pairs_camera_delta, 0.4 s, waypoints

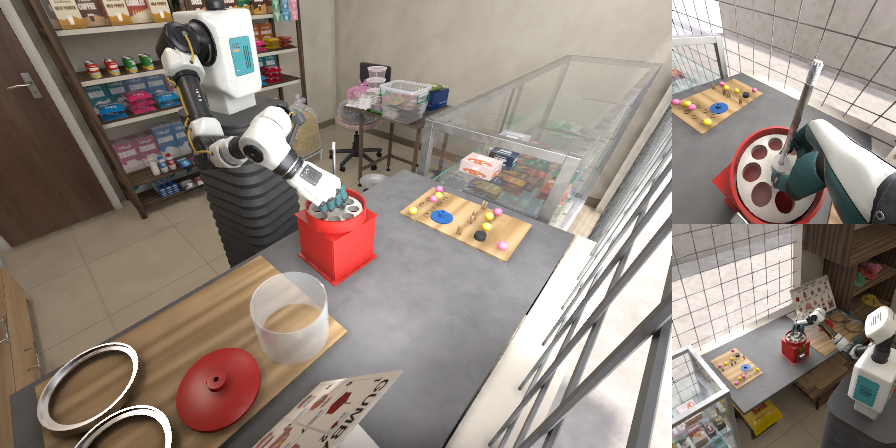R -3 -49 731, 26 49 83, 85 30 -45, 12, tips 15 28 124, 16 65 126, 6 45 62, -10 43 56, -22 42 51. Base. Camera 584, -3 -79 -61

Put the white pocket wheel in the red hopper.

position x=+1 y=-1 z=+0 grip=+11 thumb thumb_x=+0 thumb_y=-8 thumb_z=+0 index index_x=+0 index_y=+8 index_z=+0 middle middle_x=+0 middle_y=-1 middle_z=+6 ring ring_x=+0 ring_y=-3 ring_z=+3 little little_x=+1 little_y=-2 little_z=+5 | base forward=+0 left=+0 turn_left=+0.0
